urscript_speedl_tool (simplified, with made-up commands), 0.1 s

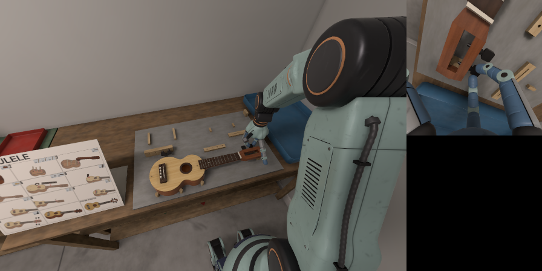R 237 586 430, 3 100 -2, -25 2 97, 81, tips 0 -118 121, 12 4 148, -14 5 148. Base. Camera 667, 0 77 64, 100 0 0

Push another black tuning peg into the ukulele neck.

speedl(in_tool([0.000, 0.000, 0.000, 0.00, 0.00, 0.00]), a=5)
rq_move(136)
set_thumb([0.000, 0.000, 0.000])
set_index([0.000, 0.000, 0.000])
set_middle([0.000, 0.000, 0.000])
set_base([0.000, 0.000, 0.00])
